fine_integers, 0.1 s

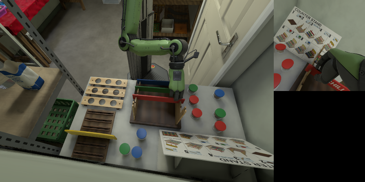R 499 -404 169, 10 -3 -99, 58 -81 8, 16, tips 15 32 124, 24 62 126, 6 62 125, -10 40 66. Base. Camera 592 -750 741, -38 35 -85, 74 67 -6
49903,-40366,16914,29323,9399,1336,1568,1501,3159,12449,2380,6217,12556,598,6238,12451,-982,4041,6591,0,0,0

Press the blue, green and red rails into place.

49858,-40358,16550,29441,9283,1242,1481,1489,3172,12448,2426,6241,12571,597,6186,12551,-984,4040,6601,2,0,3
